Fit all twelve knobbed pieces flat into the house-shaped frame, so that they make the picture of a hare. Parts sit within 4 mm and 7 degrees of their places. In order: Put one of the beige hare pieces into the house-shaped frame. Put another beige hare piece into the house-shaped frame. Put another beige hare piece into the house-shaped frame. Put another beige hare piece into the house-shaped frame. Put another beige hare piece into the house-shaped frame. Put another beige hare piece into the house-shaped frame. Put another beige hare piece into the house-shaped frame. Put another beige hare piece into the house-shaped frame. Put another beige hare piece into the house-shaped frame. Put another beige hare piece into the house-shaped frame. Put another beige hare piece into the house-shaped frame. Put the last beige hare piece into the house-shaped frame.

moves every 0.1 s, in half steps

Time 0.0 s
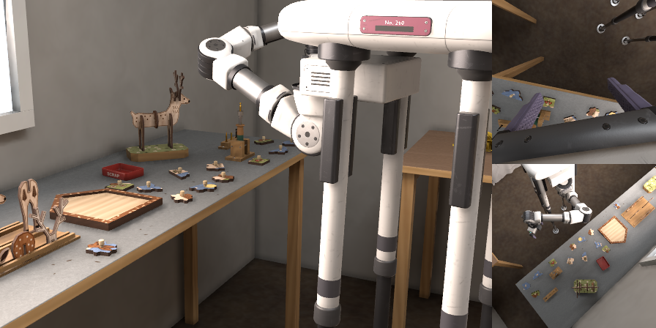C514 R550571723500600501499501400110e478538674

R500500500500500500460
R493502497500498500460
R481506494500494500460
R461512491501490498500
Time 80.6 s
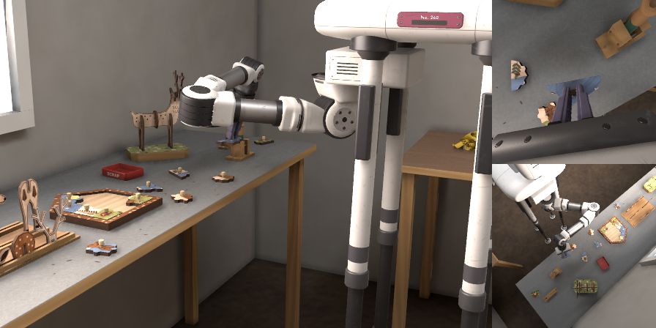C514 R486606741476594525572500569010e468565646

R421500418498510499500
R419500418500508500500
R419500418499508502500e541532400
R419502418499508502500e543536410
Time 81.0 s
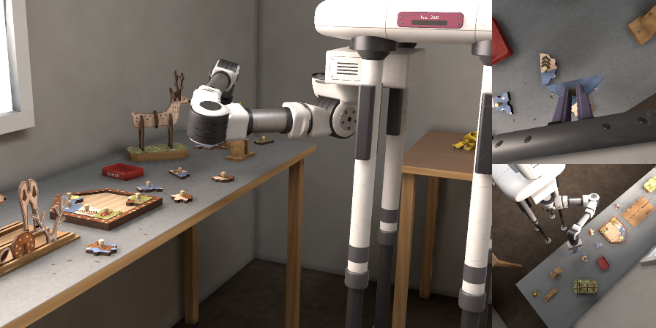C514 R472606726478594526576500565010e476571623

R418502419500510500500
R418502419500510500500
R418504419500508500500
R418504421499508502500
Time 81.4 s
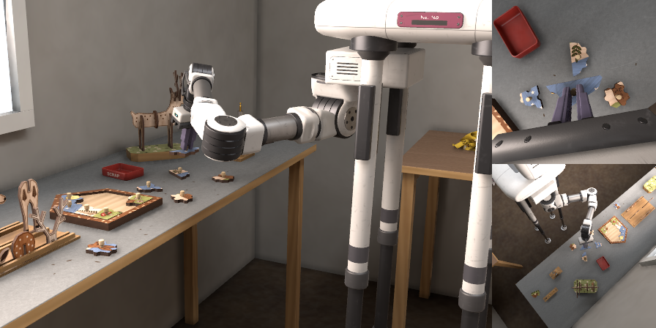C514 R454607707480594528580499559010e485576608

R415506422499508502500
R415506422499508502500
R414506424500508500500
R413506426500508500500
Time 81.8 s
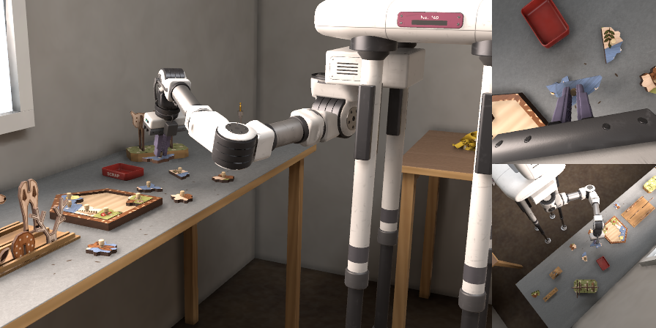C514 R436608691482594530584499554010e491579601

R413508428499508502500
R413510428499508502500
R410512429497506501500
R409514433497506501500e488508514
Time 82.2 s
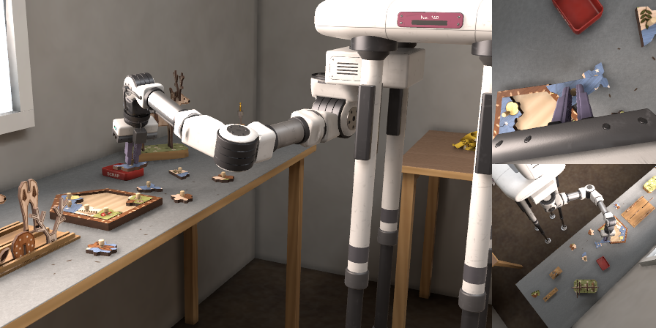C514 R421609678483594530586499550010e492580600

R408514435499506502500e481504520
R410516435500506500500
R418516441
R431516452499504502500
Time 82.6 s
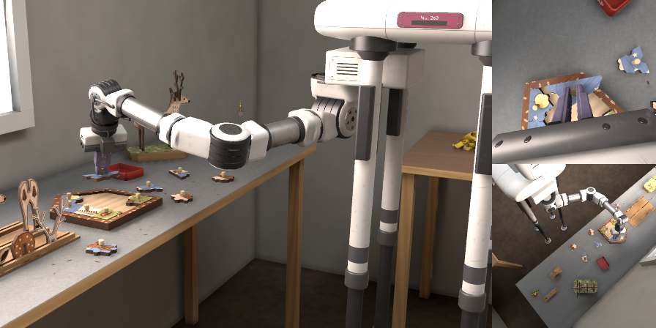C514 R403613665485594531588499547010e488581605

R451516467
R468518478
R485516490
R494512498
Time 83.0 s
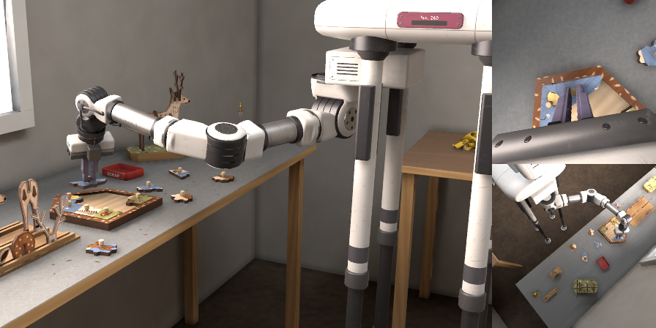C514 R395616660484594531589500546010e485581608

R499506502
R502504501
R502502501
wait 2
R500502500
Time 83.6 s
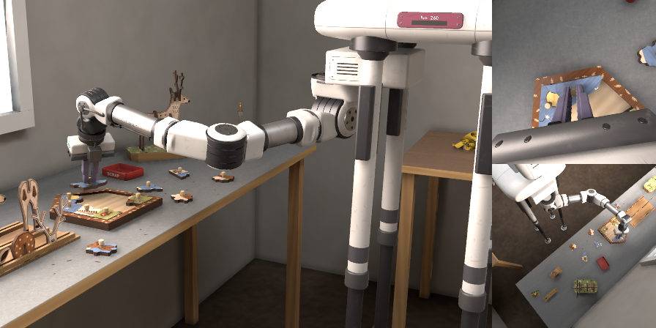C514 R395617660484594531589500546010e486581608

R500506500
R500512500500502500500
R502514501
R502512501
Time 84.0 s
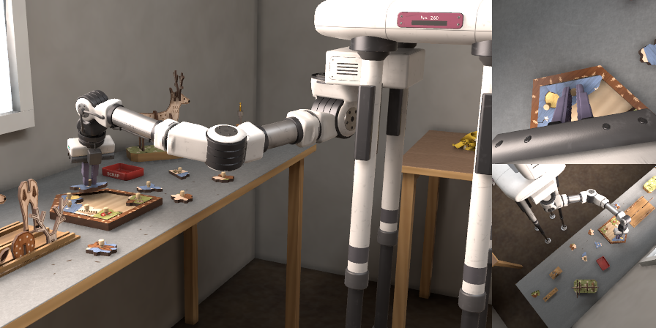C514 R395619660484594531589500545010e486582608

R500512500
R500512500
R500512500
R500512500
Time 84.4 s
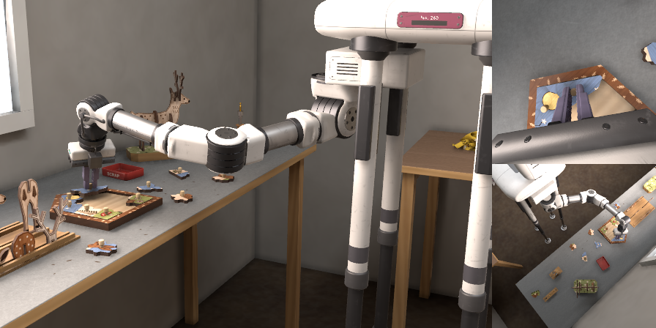C514 R396622660484594531589500545010e486584608

R500510500
R498510499
R498508499
R497506501
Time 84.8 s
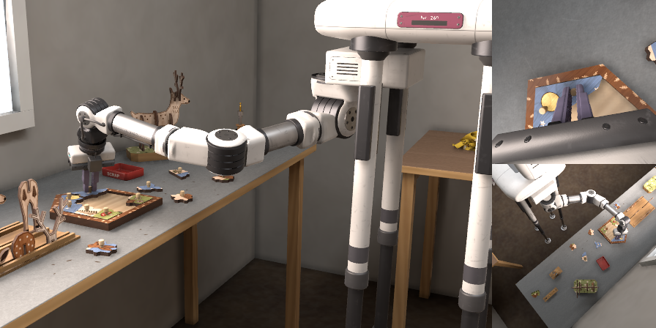C514 R395624660484594531589500545010e486585608

R499504502
R499504502
hold
hold
hold
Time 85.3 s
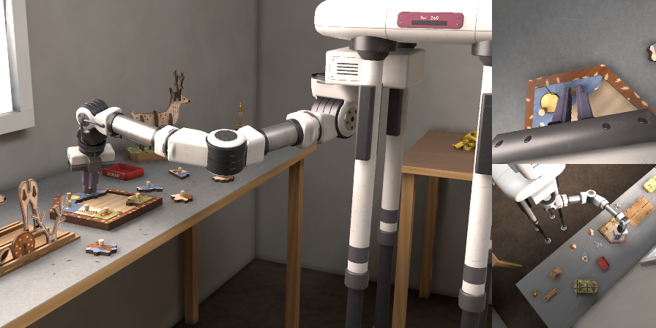C514 R395624660484594531589500545010e486585608

hold
hold
R499502502
hold
hold
R500502500500500500520
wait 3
R500500500
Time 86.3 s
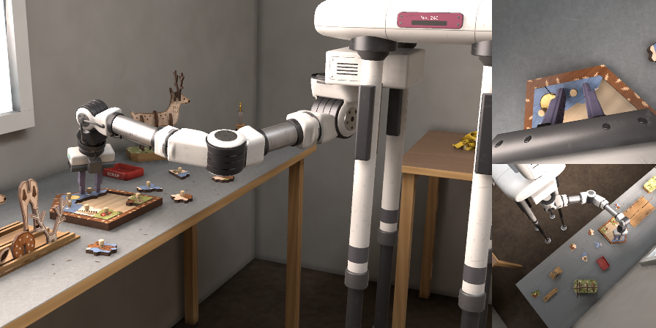C514 R395625661484594531589500545030e486585608

hold
R500496500
R500484500
R502470496500496500500
R506462481500486500500
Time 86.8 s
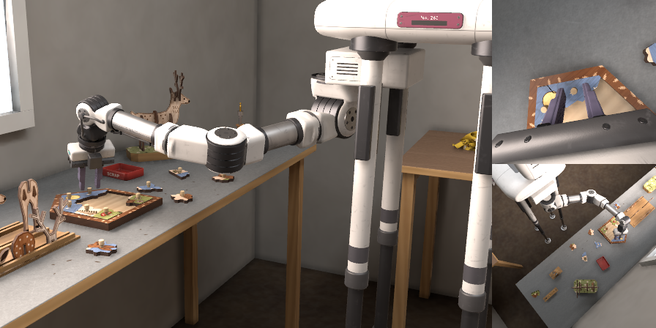C514 R395622660484594531589500546030e486584608

R512464464500476500500
R517472448500466500500
R519482443500460500500
R517490442500458500500
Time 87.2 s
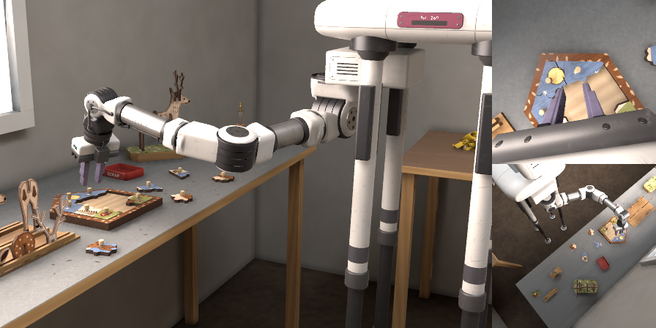C514 R399616650477594526574500567030e492581601

R516496444500460500500
R516496450500460500500
R515496452500458500500e529508475
R514496454502458501500e529508477
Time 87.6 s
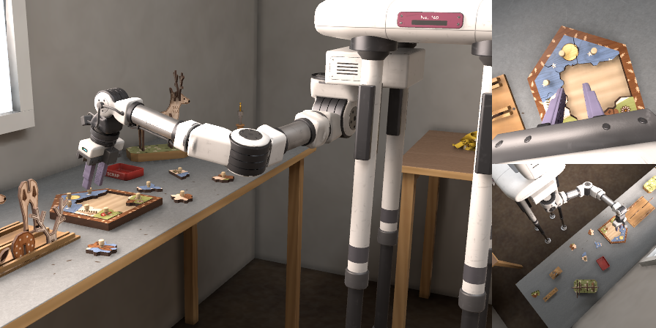C514 R402615640470594518552500586030e498581594

R514498454502458501500
R514500456500460500500
R513500458500460500500
R514500460500460500500
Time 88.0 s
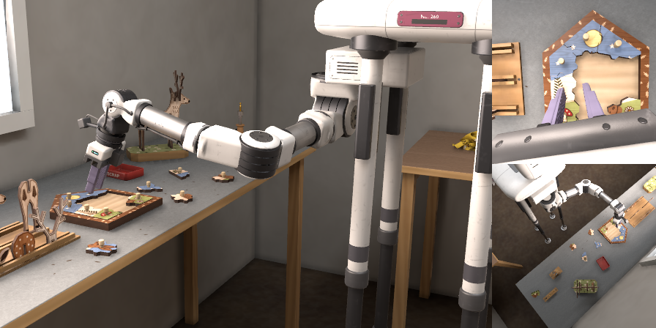C514 R405615631465593509525500597030e504582590

R514498460500458500500
R512498460500458500500
R512500460500458500500
R512500460500460500500
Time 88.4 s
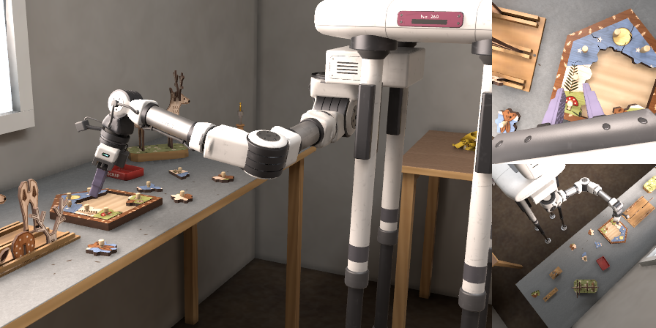C514 R408614622464593499496500600030e508581587

R514500460500460500500
R514500460500460500500
R512500460500458500500
R512500460500458500500
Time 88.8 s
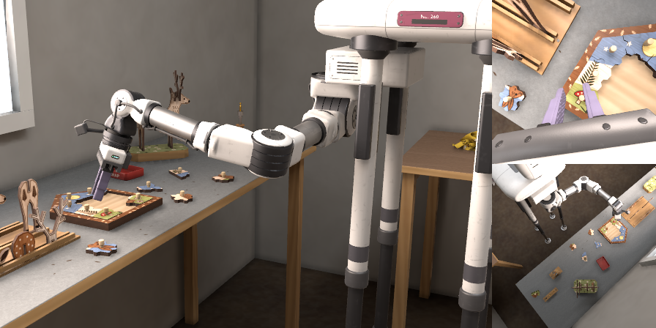C514 R410614614466593489467499594030e510580586

R512502460498458499500
R514502460498460499500
R515502458500460500500
R514502456500458500500
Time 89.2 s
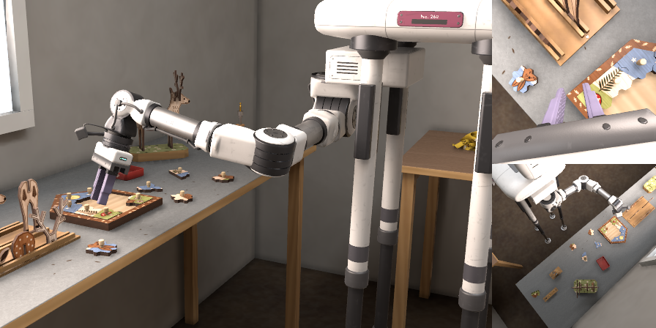C514 R413615607470593480445500583030e511579585

R514502454500458500500
R514502456500460500500
R514502454500460500500
R515504452500458500500
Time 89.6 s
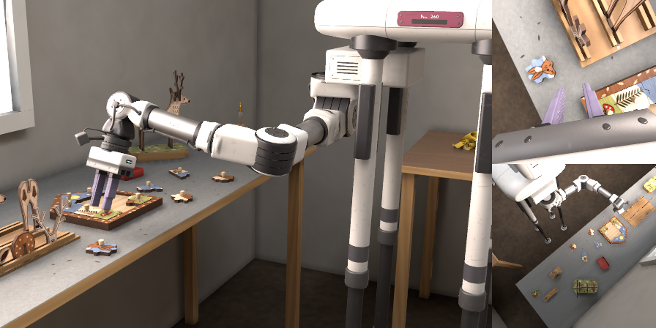C514 R416615597478593472420500561030e512579584

R517504448498458499500
R518506445498458499500
R517506442500460500500
R517510442500464500500
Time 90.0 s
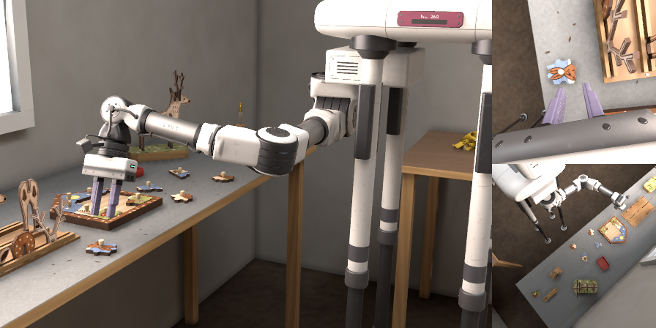C514 R419616587486593466408500538030e513578584

R515512448500472500500
R509518461500480500500
R507520473500488500500
R502518486
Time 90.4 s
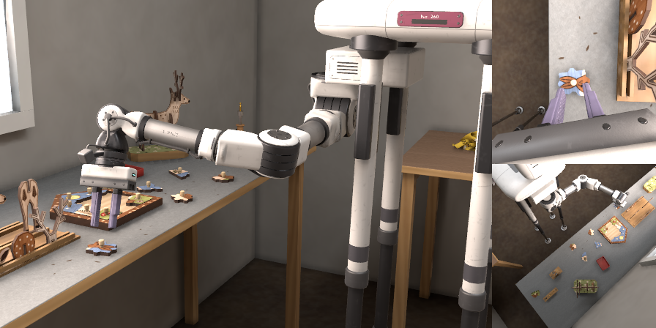C514 R422620578492593465403500523030e514580584

R500510494
R498504499
hold
hold
R500512496
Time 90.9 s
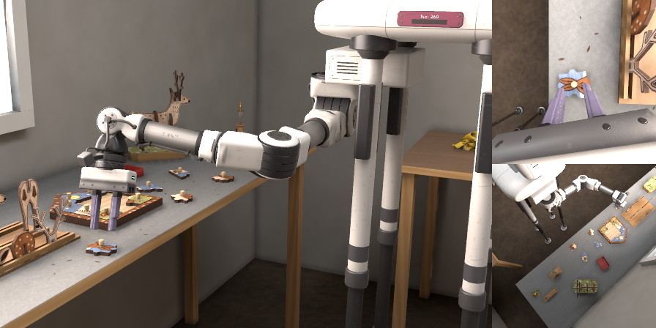C514 R421621578492593465403500523030e514580584

R499522493
R497530490
R497526490
R499522493
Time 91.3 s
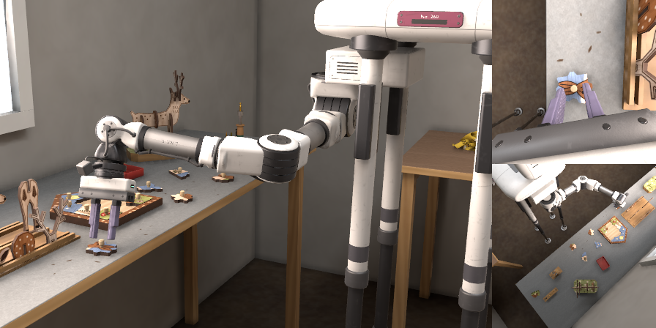C514 R421625576492593465403500523030e514582584

R500516496
R499510497
hold
hold
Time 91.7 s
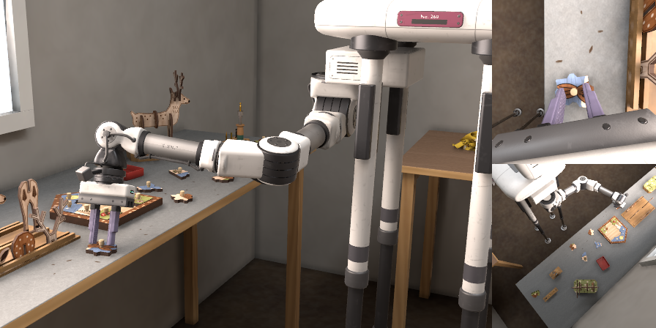C514 R421628575492593465403500523030e514583584

R500500500
hold
hold
R500500500500500500470
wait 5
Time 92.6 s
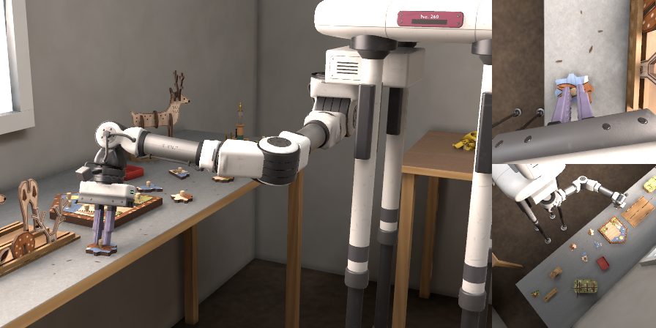C514 R421628575492593465403500523011e514584584

hold
hold
R500494500
R500480500
R500466504500506500500
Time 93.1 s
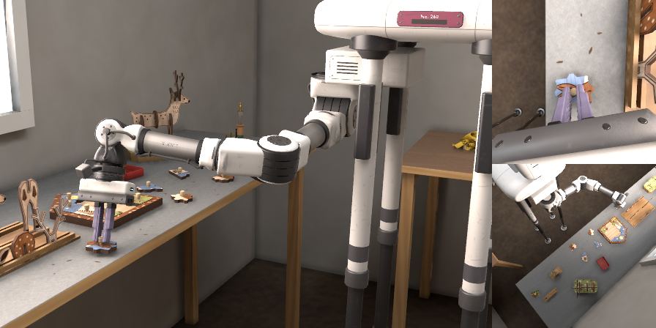C514 R421627575492593465403500523010e514583584

R502460512500516500500
R504464521500526500500
R505468530500534500500
R507476537500540500500e524500488
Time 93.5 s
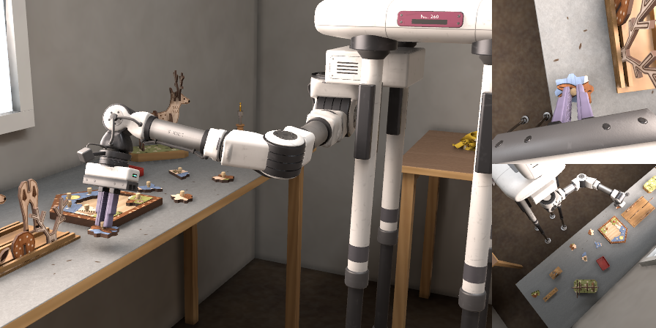C514 R422619580485593467409500542010e517579582

R507482537500542500500e522502489
R507486537500542500500e523506490
R505486535500540500500e521502491
R505488535500540500500
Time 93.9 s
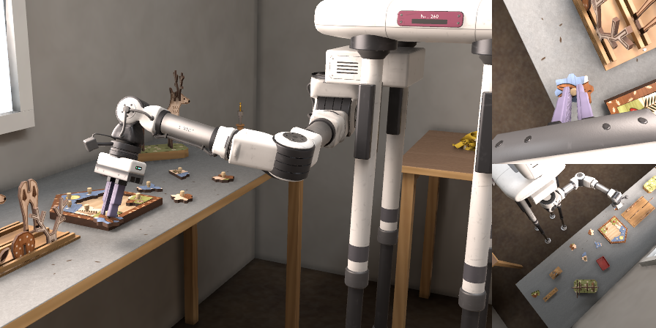C514 R423616587476593473425500566010e521580580

R504492532500540500500
R502492531500542500500
R502492531501542498500
R501492530503540499500
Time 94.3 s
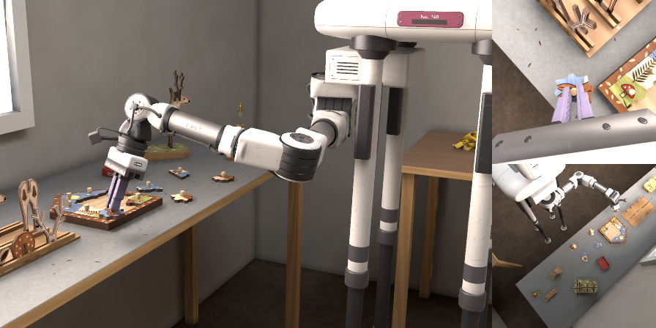C514 R423614593470593479445500583010e524580579

R501492530502540501500
R499494530500540500500
R499496528500540500500
R497496529500540500500
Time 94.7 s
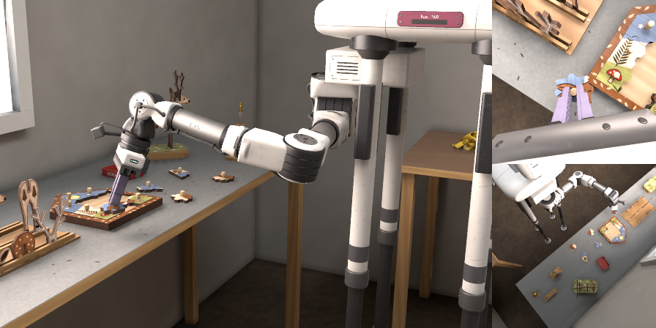C514 R423613599466593489470500595010e526581578

R497496529500542500500
R495496528500542500500
R495498528502540501500
R494498526500540500500
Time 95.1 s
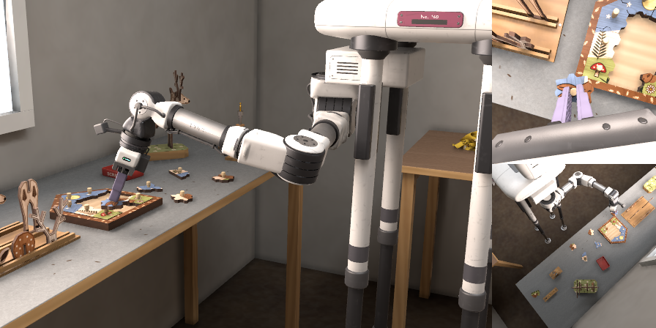C514 R422612605464593500499500600010e526581578

R494498526500540500500
R493498527500540500500
R493500527500540500500
R493500527500542500500
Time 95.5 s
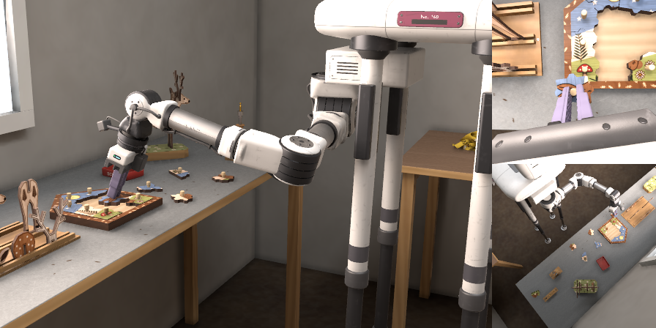C514 R421612611466593511531500595010e524582579

R491500527500542500500
R491500527500540500500
R491500527500540500500
R490500524500540500500
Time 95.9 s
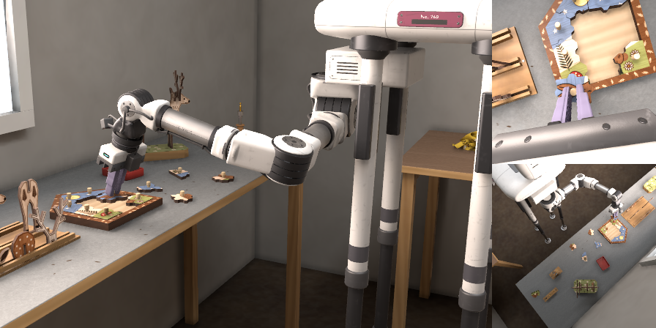C514 R419612616470593521557500582010e520582581

R489500526500540500500
R489502526500540500500
R488500525500540500500
R488500525500540500500
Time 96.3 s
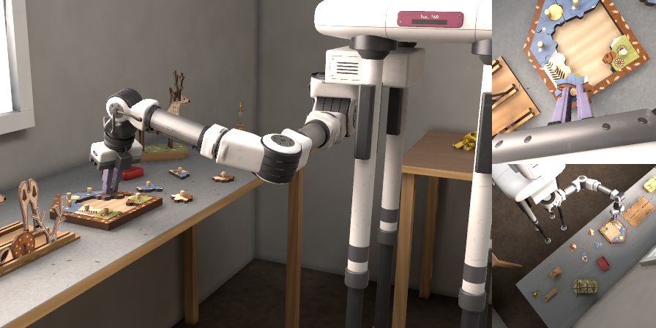C514 R417612622477593528578500563010e514582583

R485500526500542500500
R485502526500542500500
R485502526500540500500
R483502526500540500500
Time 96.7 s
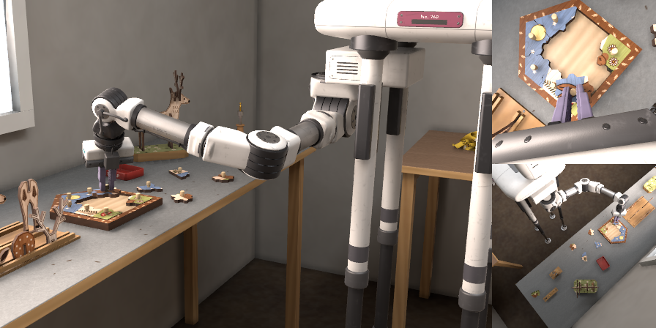C514 R414612626485593533591500541010e507581588

R482502527500540500500
R481502527498540499500
R479502526497540501500
R476500527499540502500
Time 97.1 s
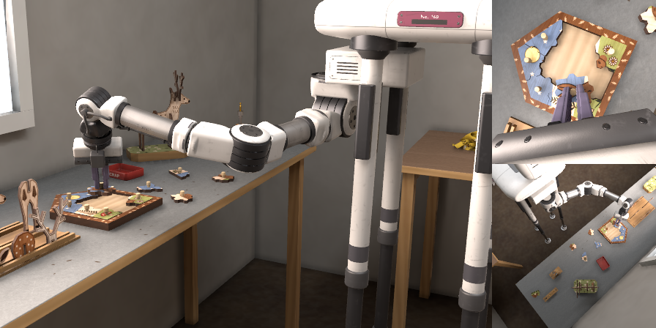C514 R410612632496593536599500513010e498579594

R476502527500540500500
R473504528500542500500
R470504531500542500500
R468506530500538500500
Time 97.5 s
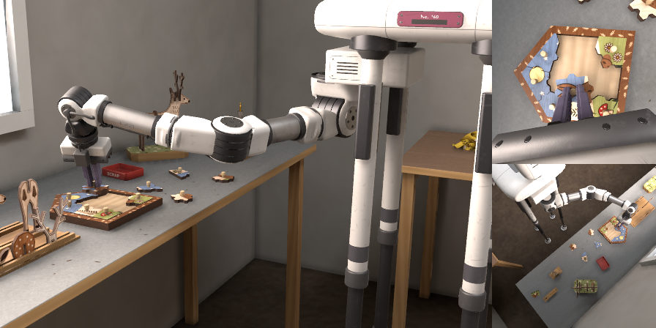C514 R404613638507593536598500480010e488577604

R471506529497532501500
R478510523497526501500
R482514517500518500500
R490518509500510500500
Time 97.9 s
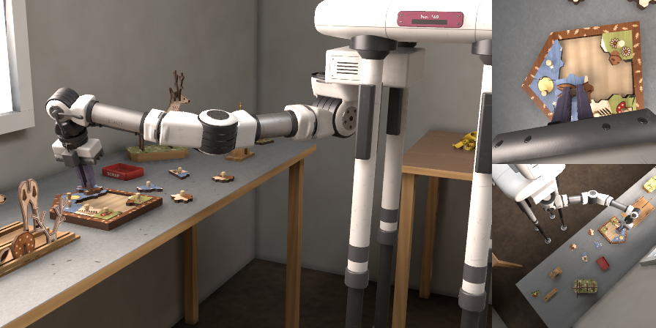C514 R399615642513593534593500465010e480574614

R494516504
R499510502
hold
R501502498
